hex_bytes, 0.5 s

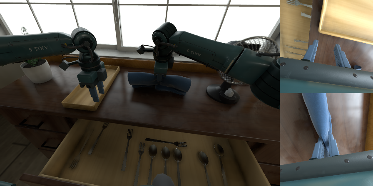R 90 293 486, 6 93 36, 15 -37 92, 12. L -165 312 378, 0 100 0, 15 0 99, 42. Base. Camera 540, 0 63 78, 100 0 0

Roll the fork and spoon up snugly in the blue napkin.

7F429C911B3C7FD7FBEFA8008008008008008009E6800800800
